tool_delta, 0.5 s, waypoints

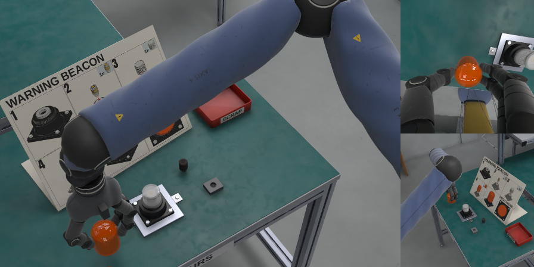R -213 986 581, 0 100 0, 80 0 60, 47, tips 0 -35 176, 15 35 178, -15 35 178. Camera 1080, 0 75 66, 100 1 0

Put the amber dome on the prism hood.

R536642427500500456485t500529490i500476494m500476493
